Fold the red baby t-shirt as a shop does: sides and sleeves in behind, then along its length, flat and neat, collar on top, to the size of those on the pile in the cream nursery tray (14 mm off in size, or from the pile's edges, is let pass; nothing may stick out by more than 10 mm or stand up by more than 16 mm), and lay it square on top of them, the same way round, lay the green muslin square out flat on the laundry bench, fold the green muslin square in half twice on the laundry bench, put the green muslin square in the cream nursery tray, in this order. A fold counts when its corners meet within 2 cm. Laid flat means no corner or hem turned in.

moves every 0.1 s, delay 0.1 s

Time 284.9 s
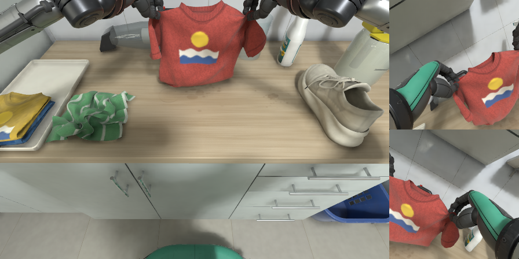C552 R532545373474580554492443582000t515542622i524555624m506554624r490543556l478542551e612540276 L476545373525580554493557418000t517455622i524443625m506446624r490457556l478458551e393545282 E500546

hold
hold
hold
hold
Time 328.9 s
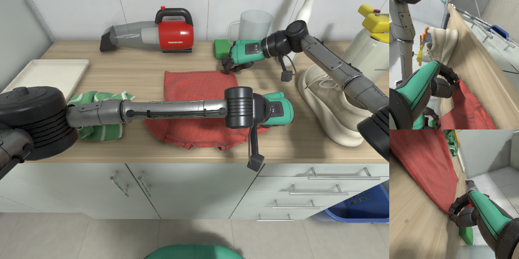C552 R531598394477585547403478491000t516542623i523556625m506553624r489543556l478542551e581557295 L548598336508584554401514491000t516455622i524444625m506450622r490457556l478458551e437557299 E500546

R500497500500501498500 L499492500
R499496500 L498490500499500501500
R498496500500501499500 L497489500
R498496500500501498500 L496488500499501501500
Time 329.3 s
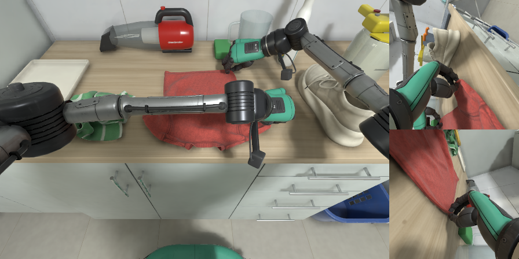C552 R531597394479585548402480492000t516542623i524556625m506553624r489543556l478542551e582556295 L548595336507584554401514491000t516455622i524444625m506450622r490457556l478458551e437555300 E500546

R498495500500501498500 L494487500
R497495501500501498500 L493487500499501501500
R497495501500501498500 L492487500498501501500
R496494500500502497500 L490487500498501500500
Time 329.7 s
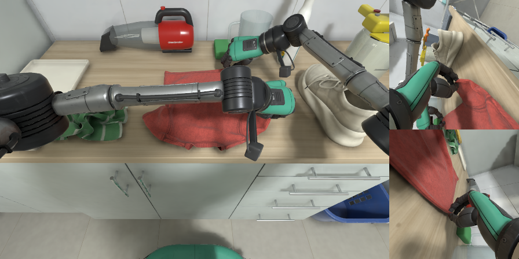C552 R530595394482586548402483494000t516542623i524556625m506553624r489543556l478542551e582555295 L545590336507585552401512493000t516455622i524444625m506450622r490457556l478458551e435552301 E500546

R496494500500502496500 L488487500498502500500
R494494500500503495500 L485487500498504499500m499503499
R492494500500504493500 L480487501498506498500e476488497
R490494500500504492500 L475487500497507497500
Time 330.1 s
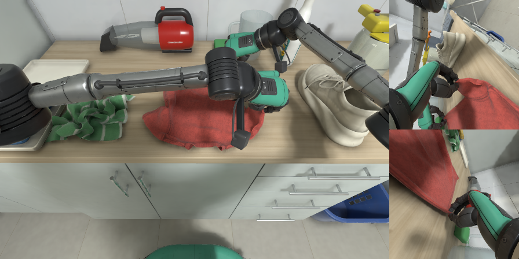C552 R528593394490587548401490498000t516542623i524556625m506553624r489543556l478542551e582553295 L539584336510586550401513497000t516455622i524444625m506450622r490457556l478458551e429548301 E500546

R489494500500504492500 L472488500497507497500
R489495499500504492500 L471491501497507498500
R489497499500504492500 L472495501497507498500
R489499500500504493500 L473499501496507497500
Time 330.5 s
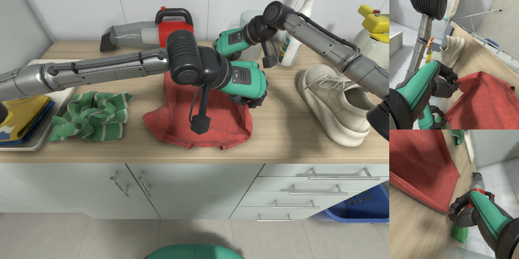C552 R524591394504588548400503504000t516542623i524556625m506553624r489543556l478542551e581550297 L528580336519587545402517507000t516455622i524444625m505450622r490457556l478458551e416544297 E500546

R490500500500504493500 L474503501496507497500
R491501500500503493500 L474506501497507497500
R492502500500503492500 L474508501497507496500
R492502500500504492500 L476509502496507496500
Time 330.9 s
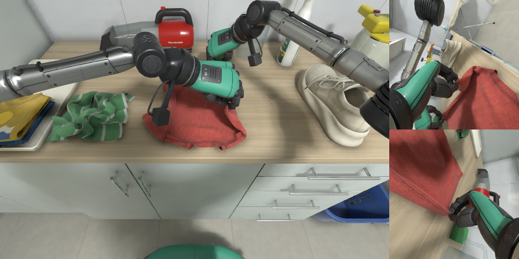C552 R520592394516587547401513509000t516542623i524556625m506553624r489543556l478542551e578547299 L516581336528588538404523516000t516455622i524444625m505450622r490457556l478458551e405545291 E500546

R492502500500503493500 L478510502497507497500
R494502500500503494500 L481510501497507497500
R495501500500502495500 L484510501497506498500
R495502499500502496500 L486509501498504498500
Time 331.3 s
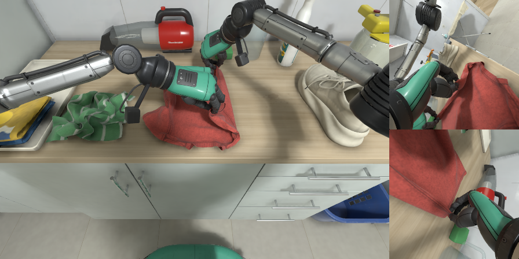C552 R518593394527584546404523514000t516542623i523556625m506553624r489543556l478542551e573545301 L508585336536588531408529525000t516455622i524444625m505450622r490457556l478458551e399550285 E500546

R495503499500501496500 L486510501499503498500e494505493
R496502500500501497500 L488510500499504498500
R497502500500501497500 L490509500498504498500
R497502500500501497500 L491509500498503499500
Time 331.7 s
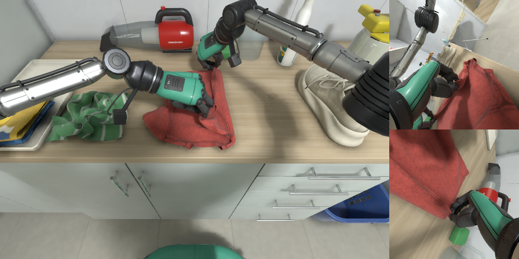C552 R516594394533583546406529516000t516542623i523556625m506553624r489543556l478542551e570544302 L502590337541587527410533530000t516455622i524444625m505450622r490457556l478458551e397553282 E500546

R497502500500501497500 L492509501499503499500
R498502500501501498500 L493508501499502499500
R498501500500501498500 L495507500499502499500
R499501499
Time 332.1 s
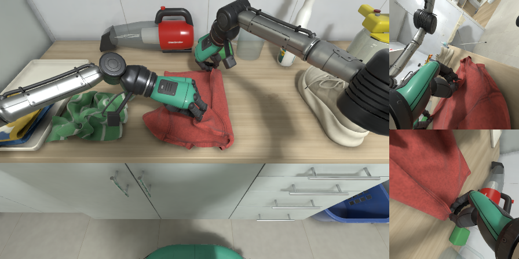C552 R515595394537581545407532518000t516542623i523556625m506553624r489543556l478542551e568544302 L499593337543587524412535532000t516455622i524444625m505450622r490457556l478458551e396556281 E500546

hold
hold
hold
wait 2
R500500500500497503500t501514495i498492497m500494497r500500501 L499500499501498503500t501491497i498508497m500501500
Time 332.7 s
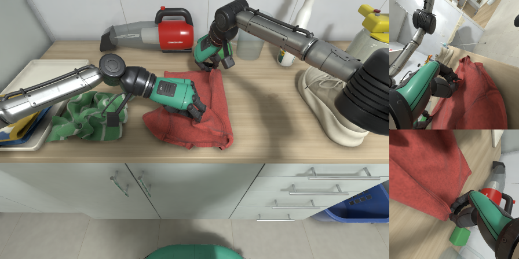C552 R515595394537581545407533518000t516542623i523556625m506553624r489543556l478542551e567544302 L498594337543587523412535533000t516455622i524444625m505450622r490457556l478458551e396557280 E500546

R499500500500495507500t500506498i499495499m500498499r500499504l500499501 L498501498501496507500t501493497
R498501499500494508500t500497501i500499500m500503501r501498508l500499504 L498500498502495508500t500496499i498506498m501499501r500501502l500501501
R498501498500494508500t499493501i500502500m500505501r500499506l501498505 L498500498502495508500t500504501i499501499m501495502r500502506l501501503
R498501499500494508500t499492501i500503500m500506500 L497500499502496508500t499509502i499498500m501493502r500501506l501502507
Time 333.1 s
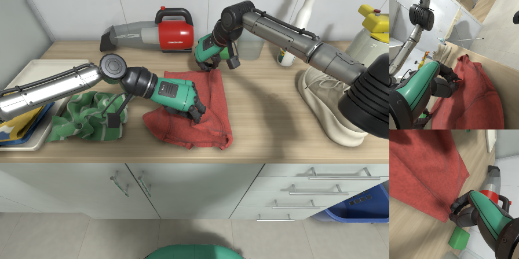C552 R514595394528584547404526512000t516542623i523556625m506554625r490541560l478541552e569546302 L498595336535590526408527529000t516455622i524444625m506449623r490457556l478458551e395554281 E500546

R497500500500494508500m500504500r500500502 L497500499502496509500t499510502m500493502r500502508l501501505
R496500499500494509500t500495500i500504500m500504500r500500502l500500502 L496500499502495510500t499510502i500495501m500494502l500501502
R496499500500494510500r500500502 L495499499502495511500t500505501i500497501m500496501l500500502e501484506
R496500500499495511500t500497500i500504500m500504500l500500502 L494499499502496512500t500505500i500495500m500495500
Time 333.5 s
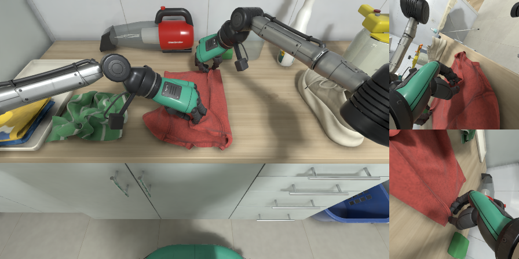C552 R512595394513586549401513503010t515534624i523559625m506560625r490541564l479540556e572549300 L496595336521593531404514523008t515465624i523442625m506442625r490460565l479460557e395549282 E500546

R495500500499495511500m500502500r500499501l500500502 L494499500502496513500t500501500i500499500m500498500
R496500499500495510500t500496500i500504500m500504500 L496499500502496513500t500505500i500495500m500495500l500500501
R497499500500495510500t500497500m500502500 L497499500503496512500t500502500i500498500m500498500
R500498500t500497500i500503500m500503500 L499497499502497507500t500504500i500496500m500496500
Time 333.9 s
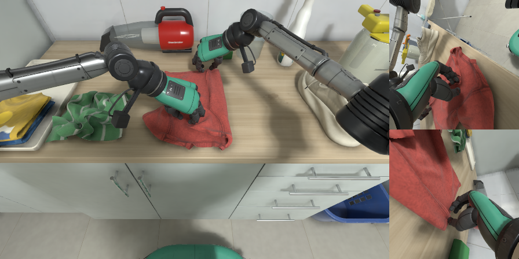C552 R509595394495587549400497495017t515531624i523563625m506563625r490540566l478540559e571553299 L492595336501594534402495517016t515469625i523438626m506437625r490460566l478460558e396543285 E500546

R500494500500499502500t500498500m500502500l501499501 L500494499t501501500i500499500m500499500
R499489500 L500489500t501503500i500498500m500498500
R499486500t500498500i500502500m500502500 L499486500i500498500m500498500l501501501
R500483500e504490502 L500484500t500502500
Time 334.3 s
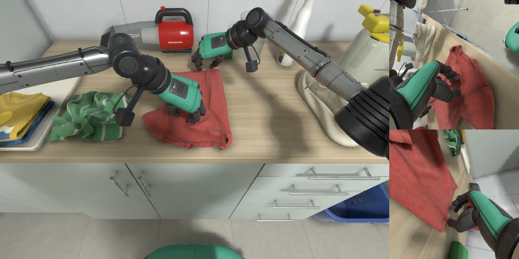C552 R509593394489587548401492492023t515528624i523566625m506566625r490540566l479539560e571553299 L492592336494593536402489514022t515472625i523434626m506434625r490460566l478460559e397541287 E500546

R501482499 L499483500
R507487494500501499500 L494487505500500499500
R512493490500502499500 L488493510501500498500
R516495487500503498500 L483495514501500496500
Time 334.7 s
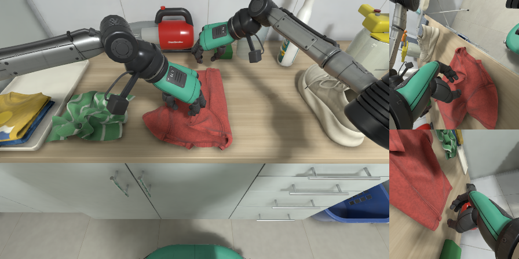C553 R510586393490587548401492493026t514527624i523568625m506568625r490540566l479539560e575550299 L491586337495593536402489514026t515474624i523433626m506433625r490460566l479461560e397539286 E500546

R519494484499503498500t501499500 L480494516501499495500t500501500
R521493481499503497500 L477494518502499495500e489498489
R522493480500503497500 L476494520502499495500
R524492480500504497500 L475493521501499494500
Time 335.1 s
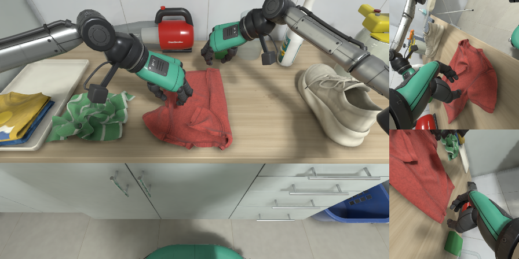C553 R518584386495587548400496497026t515526624i523568625m506568625r490540566l479539560e587550295 L482583344501592538401495513026t515474624i523433626m506433625r490460566l479461560e392539282 E500546

R525493480499504497500i500501500m500501500 L474494521501499494500i500499500m500499500
R524493480499504497500 L475493521502499495500
R523492481499503497500 L476494520502499495500
R522492482500503498500 L477494519502499495500
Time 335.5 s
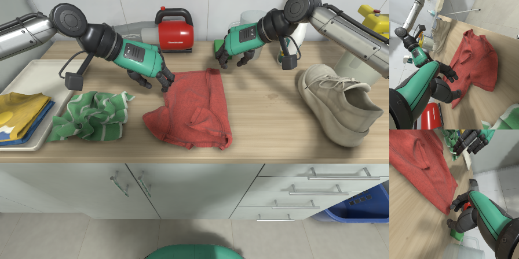C552 R529581377502587549400500504027t515526624i523568625m507568625r490540566l479539560e599548287 L472580353508591540401504512027t515474624i523432626m506432625r490460566l479461560e389540278 E500546

R520493483500503498500e519492485 L478494517502500495500
R517495486499503498500 L482495514501500496500
R513495489499502498500 L486496512501499497500
R507498493 L492498507
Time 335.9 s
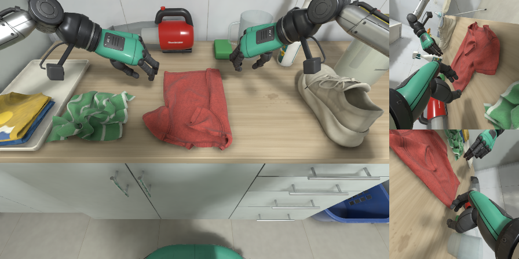C552 R538578370507587549400504508028t515526624i523569625m507569625r490540566l479539560e607546281 L462578361515589542401511512028t515474624i523432626m506432625r490460566l479461560e387542276 E500546

R503499498 L497500502
L500500500500500500500
hold
R499500498 L500500501
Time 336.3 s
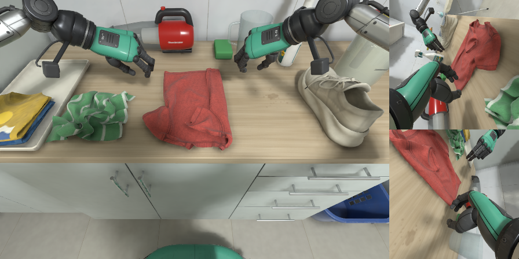C552 R540577369508587548400505509028t515526624i523569625m507569625r490540566l479539560e609545279 L460577363516589543401512511028t515474624i523432626m506432625r490460566l479461560e387542276 E500546

R495500492 L502501505
R491500486t500499500 L504502509
R489500482501501501500 L505503512501499500500
R486499480 L505503514e508499509
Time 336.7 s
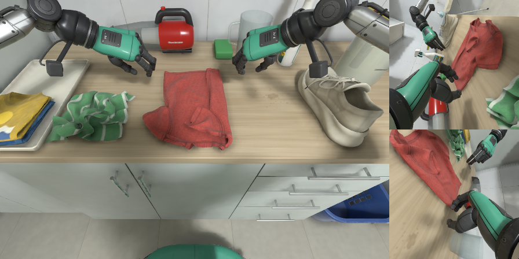C552 R538577365508587548400505509028t515526624i523569625m507569625r490540566l479539560e610545278 L461578365516589543401512511028t515474624i523432626m506432625r490460566l479461560e389543278 E500546

R484499478501500501500 L506504515501499500500
R482499478 L506504517501498499500
R480500477501500501500 L506505517
R479500477 L507504517501499500500
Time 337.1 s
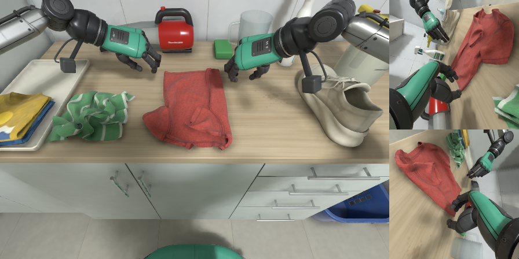C552 R531577356508587549401503510028t515525624i523569625m507569625r490540566l479539560e612545275 L463580372516588544401513509028t515474624i523432626m506432625r490460566l479461560e393543283 E500546

R478500478501500501500 L507505517502499500500
R476499479 L507505517502498500500
R474500480501500501500e495500506 L507505516501498499500
R474500481501500501500t500499500i500501500m500501500 L506505515501498499500
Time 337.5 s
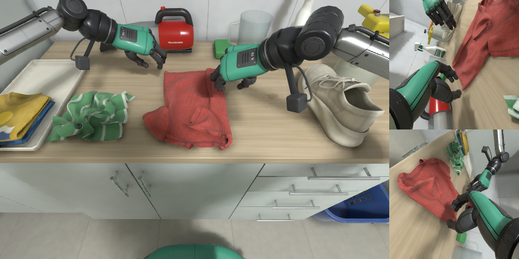C552 R522577347507586551401502510028t515525624i523569625m507569625r490540566l479539560e611546276 L466582379515588546401513507028t515474624i523432626m506432625r490460566l479461560e399545288 E500546

R474499484501500501500 L505505513
R473500486501500501500 L505505511502499500500
R472500488 L504505509502498500500
R470501490 L503505507
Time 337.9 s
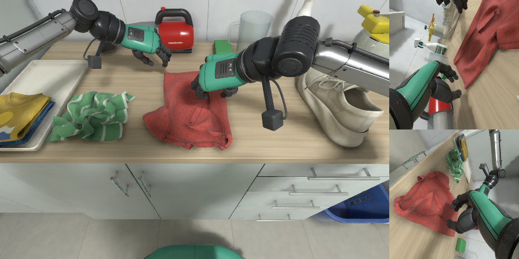C552 R510578340506585552401500510030t515524624i523570625m507570625r490540566l479539560e607548280 L469585386515587547401514506028t515474624i523432626m506432625r490460566l479461560e405546291 E500546

R466503493 L502504505501499500500
R463505495501500500500 L502504504
R461505497 L502504504
R461506499 L503504503
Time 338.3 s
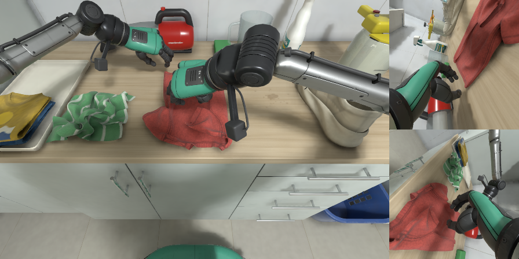C552 R495579336506585553401500510030t515524624i523570625m507570625r490540566l479539560e596551288 L470587388514586549401514504028t515474624i523432626m506432625r490460566l479461560e407547292 E500546

R463507501e468504517 L503504502
R465508501e470503514 L502504502
R470507502 L502504502
R474506503 L503503501
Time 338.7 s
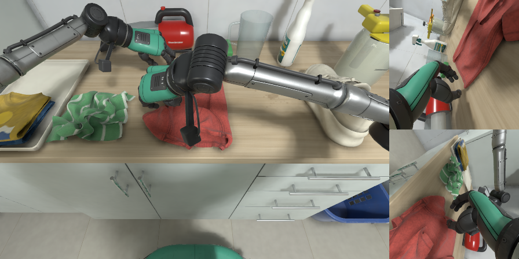C552 R479582336506585553401501510030t515524624i523570625m507570625r490540566l479539560e582553296 L471589389514586549401514504028t515474624i523432626m506432625r490460566l479461560e409548293 E500546

R480505503 L503503501
R484505502 L502503501
R487505502 L502503500
R489504503 L503502500
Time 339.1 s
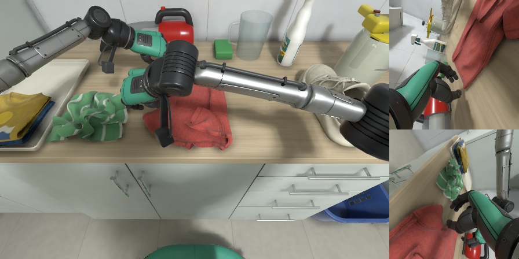C552 R469585338506585553401501510030t515524624i523570625m507570625r490540566l479539560e573555298 L472590390514586549401514504028t515474624i523432626m506432625r490460566l479461560e410549294 E500546

R490503502 L503502500
R492503502 L502502499
R494503502 Le499497500
R496503501 L501501499
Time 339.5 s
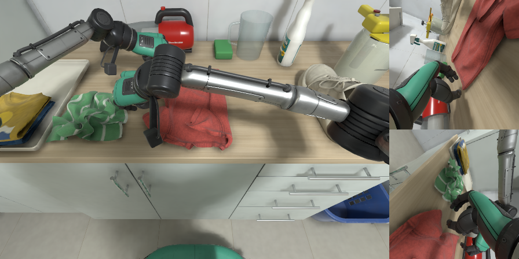C552 R465587339506585553401500510030t515524624i523570625m507570625r490540566l479539560e569556299 L473592390514586549401514504028t515474624i523432626m506432625r490460566l479461560e411549294 E500546

R498501500
hold
hold
R500503500 L500501500
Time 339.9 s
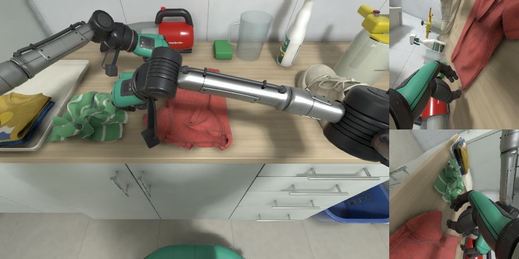C552 R464588339506585553401500510030t515524624i523570625m507570625r490540566l479539560e568556299 L473592390514586549401514504028t515474624i523432626m506432625r490460566l479461560e411549294 E500546

R500506500500499501500 L499503500
R500509499 L499505499
R500510499500499501500t500499500i500501500m500501500 L499506499
R500511499500499502500 L498507499
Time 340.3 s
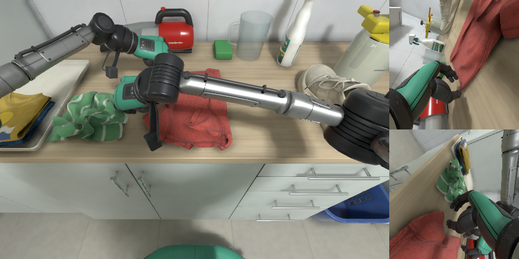C552 R464591339504585553400499509030t515524624i523570625m507570625r490540566l479539560e568558298 L473594390514586549401514504028t515474624i523432626m506432625r490460566l479461560e411549294 E500546

R501511499500499502500 L498507500
R501511499 L498507500
R500511499500499501500 L499506499
R500510499500499502500 L499505499
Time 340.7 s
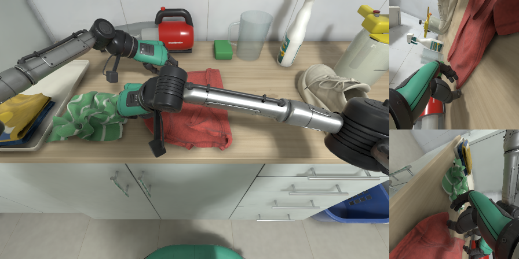C552 R464596339502585553400497508032t515523624i523571625m507571625r490540566l479539560e569560297 L472597390514586549401514504028t515474624i523432626m506432625r490460566l479461560e411551293 E500546

R500507499 L498504499500499501500
hold
R500501500 L500501500
R500500500
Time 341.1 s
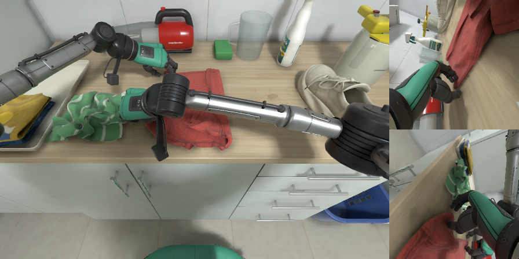C552 R464598339500585553400496507032t515523624i523571625m507571625r490540566l479539560e570562296 L472598390513586549401513503027t515474624i523432626m506432625r490460566l479461560e411552293 E500546

Lt501501500
hold
Rt500502500i500498500m500498500 Lt501500500i500501500m500501500
R501500500t500504499m500497499l500500499 L500500500500501499500t501495499i500503499m500503499l500500499
R502501500t501510498i500495499m500495498r500500497l500500498 L501500500t501490498i500506499m500505498r500500497l500500498
R503501500500499501500t501516496i499492498m499493497l501500497 L502500500500501498500t502484496i499508498m500507497l501500497
R503501499t501513497m499494498r500500497 L503500500500501498500r500500497l501499497
